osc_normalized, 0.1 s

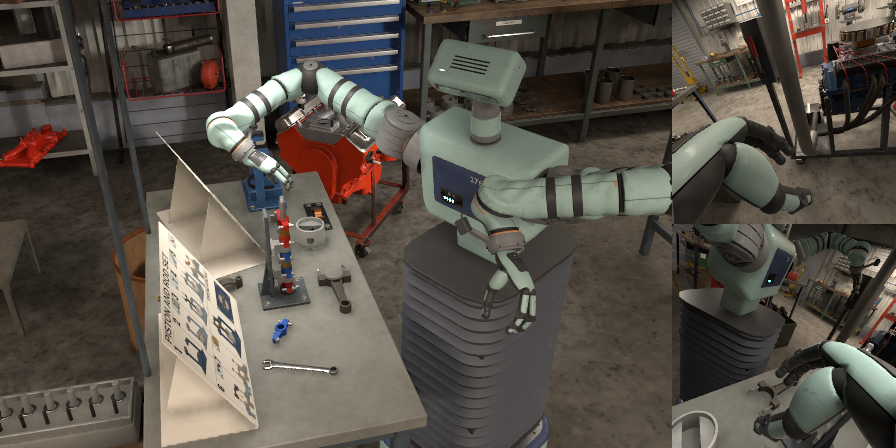R 306 -435 236, -44 10 -89, 0 99 11, 45, tips 12 10 105, 20 68 105, 6 68 105. L 450 342 336, 48 -1 -88, -1 -100 1, 38, tips 13 -14 105, 20 -65 105, 5 -64 106. Base. Camera 1229 813 1074, -56 -63 -53, -74 67 -2

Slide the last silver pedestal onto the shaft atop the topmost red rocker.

[-0.038, -0.058, -0.064, -0.014, 0.014, 0.109, -0.12, 0.000, 0.000, 0.000, 0.000, 0.000, 0.000, 0.000, 0.000, 0.000, 0.000, 0.000, 0.000, 0.000, 0.000, 0.000, 0.06, 0.000, 0.000, 0.000, 0.000, 0.000, 0.000, 0.000, 0.000, 0.000, 0.000, 0.000, 0.000]
